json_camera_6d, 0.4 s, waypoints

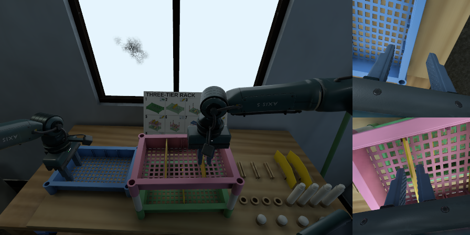R 87 131 524, -1 80 60, -100 1 -2, 17. L -360 186 596, 0 80 60, -3 60 -80, 50. Base. Head -22 37. Camera 665, 0 -80 -60
{"right": {"position": [0.087, 0.131, 0.524], "rotation": [0.020, 0.599, -0.800, -1.000, 0.007, -0.019], "gripper": 0.017}, "left": {"position": [-0.360, 0.186, 0.596], "rotation": [1.000, 0.022, -0.021, -0.030, 0.599, -0.800], "gripper": 0.050}, "base": [0.000, 0.000, 0.000], "head": [-0.376, 0.640]}

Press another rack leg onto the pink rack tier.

{"right": {"position": [0.129, 0.114, 0.509], "rotation": [-0.088, 0.593, -0.800, -0.996, -0.058, 0.067], "gripper": 0.040}, "left": {"position": [-0.360, 0.186, 0.596], "rotation": [1.000, 0.022, -0.021, -0.030, 0.599, -0.800], "gripper": 0.050}, "base": [0.000, 0.000, 0.000], "head": [-0.376, 0.640]}
